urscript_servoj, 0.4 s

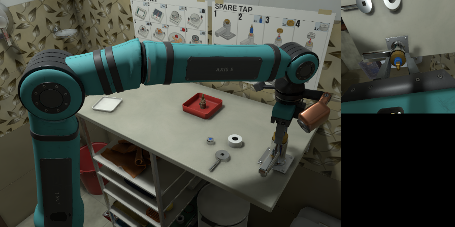R joints 57 8 92 0 80 45, 427 -571 101, 0 0 -100, 98 -21 0, 39. Camera -261 -525 629, 76 32 -56, 34 -94 -7
servoj([1.0017, 0.1370, 1.5980, 0.0014, 1.4005, 0.7836])
rq_move(166)

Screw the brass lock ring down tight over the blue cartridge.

servoj([1.0025, 0.1363, 1.5981, 0.0010, 1.4026, 0.7915])
rq_move(129)
